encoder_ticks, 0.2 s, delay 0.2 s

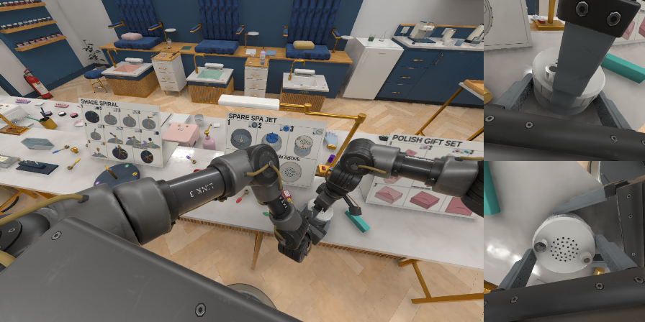R joints 85 20 -108 92 -71 -5 104, 518 -157 53, 0 0 -100, -85 53 0, 92. L joints 75 -23 -146 83 -18 -76 -22, 504 -150 15, 85 -39 -36, -42 -91 0, 90. Torso joints 924. Base. Head 20 48. Camera 124 26 668, 63 23 -74, 34 -94 0
3015,2271,821,3093,1244,1986,3229,92,2899,1782,388,2989,1838,1184,1795,90,924,0,0,2048,2276,2594

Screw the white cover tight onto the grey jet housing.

3003,2272,842,3084,1226,1980,3781,79,2900,1782,389,2992,1837,1179,1795,79,923,0,0,2048,2276,2594
